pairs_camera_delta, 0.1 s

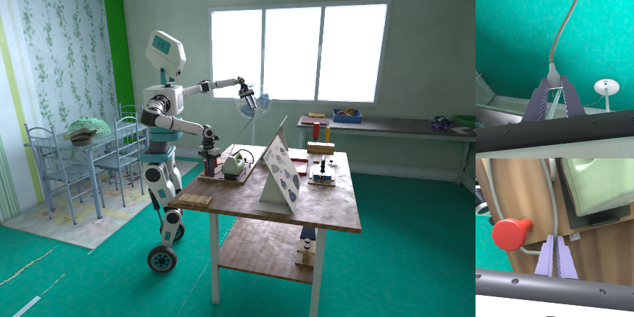R -149 93 1693, 5 92 39, 79 20 -58, 7. L 135 -435 2536, 42 77 48, -89 23 40, 26. Base. Camera 679, 0 -95 -32

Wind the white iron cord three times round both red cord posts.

R: position x=+13 y=-3 z=+27 rotation rx=+0.2 ry=-7.4 rz=-3.0 grip=-7 | L: position x=+5 y=-9 z=+12 rotation rx=+1.3 ry=+0.0 rz=-1.7 grip=-10 | base forward=+0 left=+0 turn_left=+0.0
